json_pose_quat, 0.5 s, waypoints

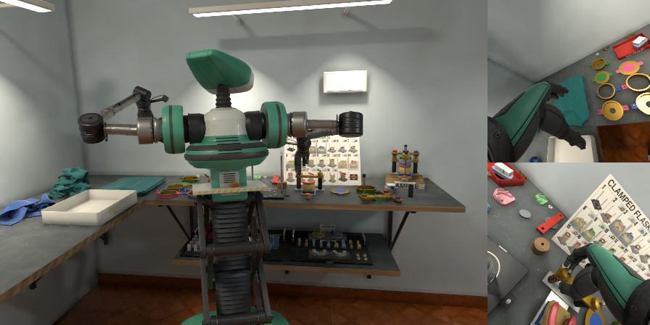R 359 -408 107, 1 0 -100, 98 -18 1, 33, tips 15 23 124, 23 71 125, 6 71 125, -10 40 66, -22 39 59. L 398 332 335, 0 1 -100, -100 -1 0, 96, tips 15 12 123, 21 -106 124, 4 -106 125, -13 -107 122, -28 -104 102. Base. Camera -1461 140 523, 97 -14 -19, -15 -99 -3
{"right": {"position": [0.359, -0.408, 0.107], "rotation": [0.003, 0.767, 0.642, 0.002], "gripper": 0.033, "thumb": [0.015, 0.023, 0.124], "index": [0.023, 0.071, 0.125], "middle": [0.006, 0.071, 0.125], "ring": [-0.010, 0.040, 0.066], "little": [-0.022, 0.039, 0.059]}, "left": {"position": [0.398, 0.332, 0.335], "rotation": [0.003, -0.710, 0.704, 0.006], "gripper": 0.096, "thumb": [0.015, 0.012, 0.123], "index": [0.021, -0.106, 0.124], "middle": [0.004, -0.106, 0.125], "ring": [-0.013, -0.107, 0.122], "little": [-0.028, -0.104, 0.102]}, "base": [0.000, 0.000, 0.000]}

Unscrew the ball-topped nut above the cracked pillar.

{"right": {"position": [0.359, -0.407, 0.107], "rotation": [0.003, 0.766, 0.643, 0.001], "gripper": 0.022, "thumb": [0.015, 0.027, 0.124], "index": [0.023, 0.063, 0.125], "middle": [0.006, 0.064, 0.125], "little": [-0.021, 0.040, 0.059]}, "left": {"position": [0.398, 0.332, 0.336]}}
